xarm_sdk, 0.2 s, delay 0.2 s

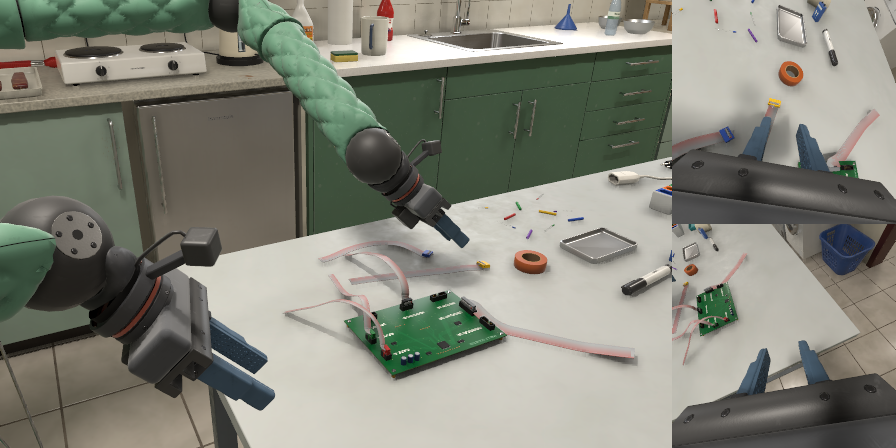R 762 -273 169, 66 24 -71, 34 -94 0, 41. L 987 230 78, 69 16 -71, 40 -90 19, 36. Camera 882 -697 536, -10 90 -43, 99 11 1
right.set_servo_cartesian([762.2, -273.5, 168.7, -179.8, -44.9, 19.8])
right.set_gripper_position(314)
left.set_servo_cartesian([987.1, 229.6, 77.6, 165.2, -42.7, 34.1])
left.set_gripper_position(282)

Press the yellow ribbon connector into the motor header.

right.set_servo_cartesian([762.4, -273.5, 168.4, -179.8, -44.9, 19.7])
left.set_servo_cartesian([996.4, 254.4, 60.2, 160.6, -50.4, 36.3])
